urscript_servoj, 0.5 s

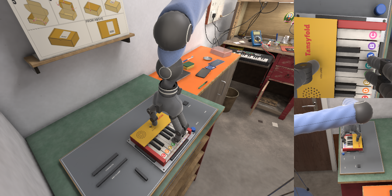R joints 101 28 -117 110 -67 0 17, 690 -94 75, 1 -1 -100, -90 44 -2, 85, tips 0 -54 176, 15 53 178, -15 53 178. Torso joints 719. Camera 629 293 524, 25 -75 -60, -96 -29 -4
servoj([1.7577, 0.4829, -2.0354, 1.9277, -1.1716, 0.0086, 0.2961])
rq_move(114)
set_thumb([0.000, -0.054, 0.176])
set_index([0.015, 0.053, 0.178])
set_middle([-0.015, 0.053, 0.178])
set_torso([0.719])

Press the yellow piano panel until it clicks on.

servoj([1.7559, 0.4834, -2.0335, 1.9318, -1.1741, -0.0041, 0.3009])
rq_move(112)
set_thumb([0.000, -0.055, 0.177])
set_torso([0.718])
